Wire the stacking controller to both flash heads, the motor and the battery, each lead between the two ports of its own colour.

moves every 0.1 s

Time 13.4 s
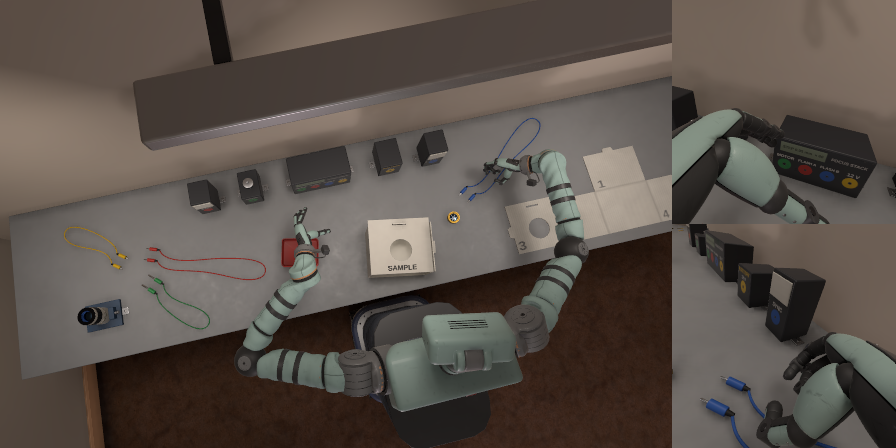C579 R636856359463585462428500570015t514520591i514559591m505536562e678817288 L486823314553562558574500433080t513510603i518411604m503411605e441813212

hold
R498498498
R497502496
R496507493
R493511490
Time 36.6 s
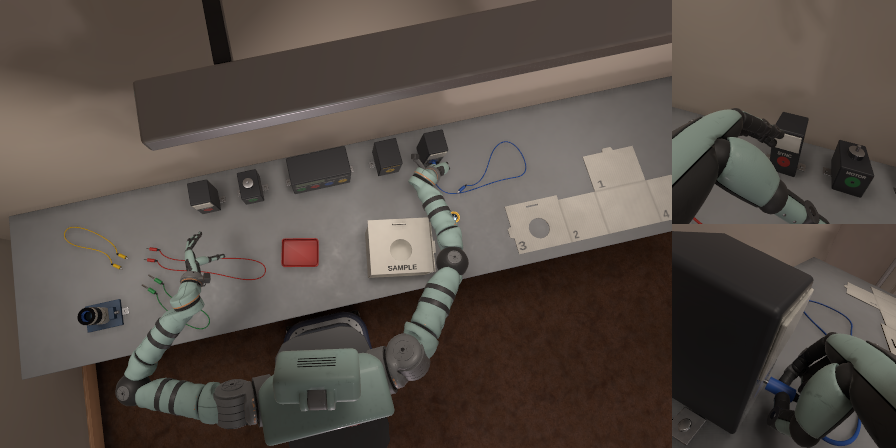C579 R590867373492591540598499522000t512530590i515548592m506537553e586809279 L405823295553562558574500433080t513510603i518411604m503411605e360813193

Rt499500500i500499500
Rt500499500i500501500
Rt501498500i500501500
Rt501498499i500501499
Rt501497499i500502499
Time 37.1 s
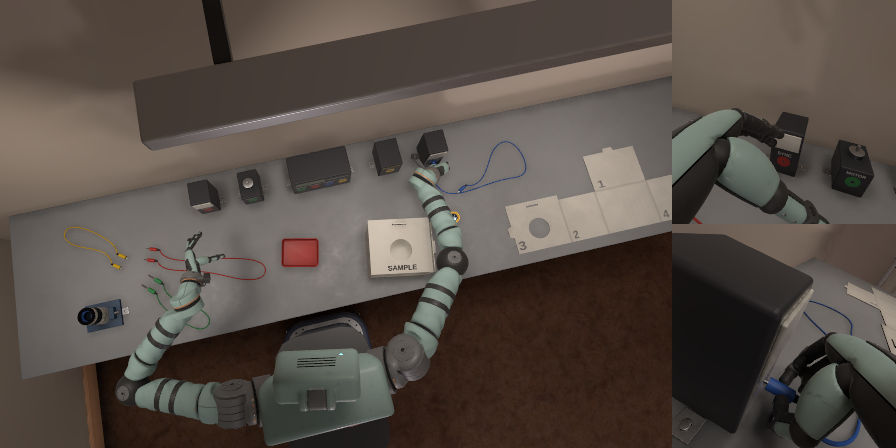C579 R590867373492591540598500522004t512527589i515550592m506537553e586809279 L405823295553562558574500433080t513510603i518411604m503411605e360813193

Rt501492501i499508499m500499503
Rt502494501i499509499m500500505
Rt502497501i499505500m500500505
Rm500500505
Ri500499500m500500504
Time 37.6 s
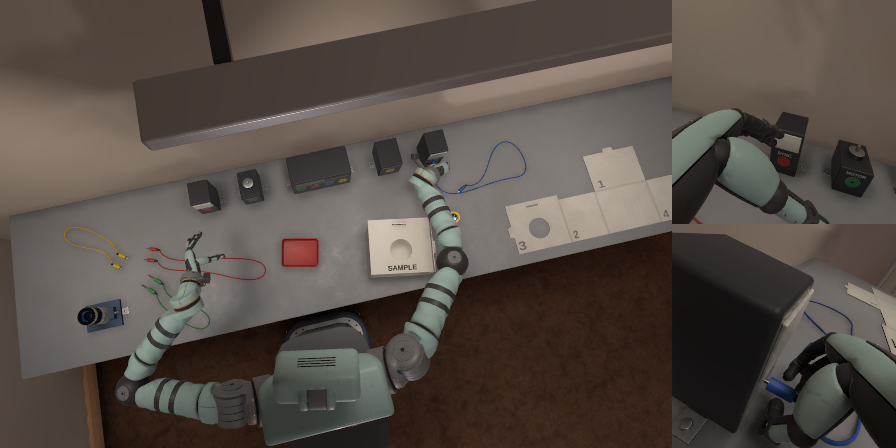C579 R590867373492591540598500522013t514522590i514558592m506537559e586809279 L405823295553562558574500433080t513510603i518411604m503411605e360813193

R501498498m500500504
hold
R501498497
R501498496500500501500
R501498496
